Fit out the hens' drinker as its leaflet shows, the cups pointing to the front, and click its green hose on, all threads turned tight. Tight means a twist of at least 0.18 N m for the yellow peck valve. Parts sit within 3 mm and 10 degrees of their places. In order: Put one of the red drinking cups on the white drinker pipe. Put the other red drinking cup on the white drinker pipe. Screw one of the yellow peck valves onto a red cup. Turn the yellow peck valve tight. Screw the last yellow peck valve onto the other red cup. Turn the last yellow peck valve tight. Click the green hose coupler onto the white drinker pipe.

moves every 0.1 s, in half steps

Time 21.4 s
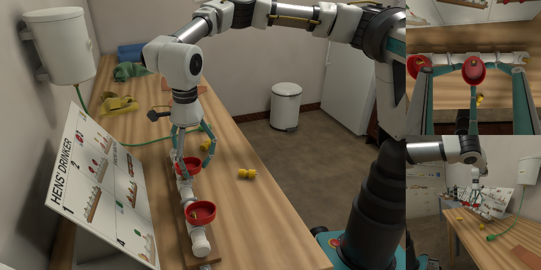C532 R489621409498600501530500595056t500467699i531518699m471517699e530535487

R500504500
R501508499
R501508499
R501510499
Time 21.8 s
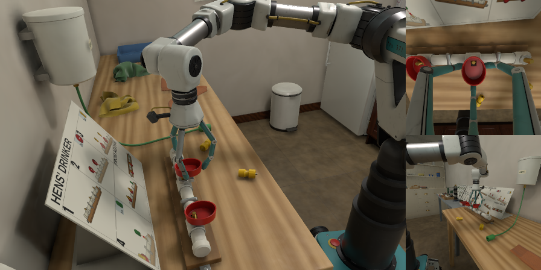C532 R489623409498600500531501595056t500467699i531518699m471517699e530536488

R501510499
R503512497
R503510497
R503510497
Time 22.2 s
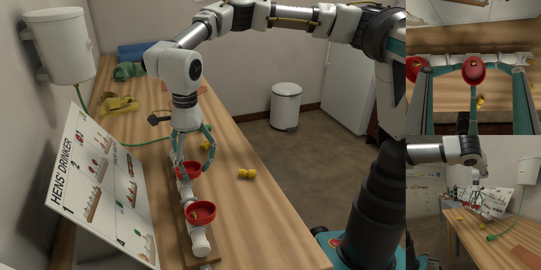C532 R489625409498600500531501595056t500467699i531518699m471517699e530537488

R501510499
R501512499
R501512499
R503512497
